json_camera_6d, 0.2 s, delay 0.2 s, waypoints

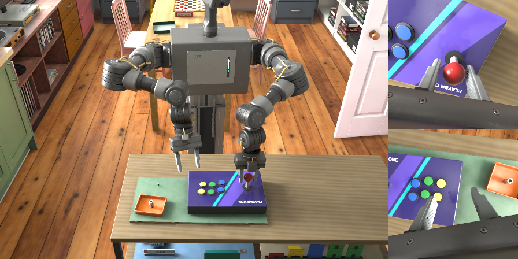R -20 139 1444, 14 96 26, -94 21 -27, 61. L 208 192 1487, 0 80 59, 100 -6 7, 43. Base. Camera 1149, 0 -80 -60
{"right": {"position": [-0.020, 0.139, 1.444], "rotation": [0.308, 0.206, -0.929, -0.942, 0.205, -0.267], "gripper": 0.061}, "left": {"position": [0.208, 0.192, 1.487], "rotation": [-0.094, -0.591, 0.801, 0.996, -0.058, 0.074], "gripper": 0.043}, "base": [0.000, 0.000, 0.000]}

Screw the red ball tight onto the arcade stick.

{"right": {"position": [-0.020, 0.139, 1.444], "rotation": [0.311, 0.205, -0.928, -0.941, 0.205, -0.269], "gripper": 0.061}, "left": {"position": [0.209, 0.192, 1.487], "rotation": [-0.842, -0.317, 0.436, 0.540, -0.502, 0.676], "gripper": 0.043}, "base": [0.000, 0.000, 0.000]}
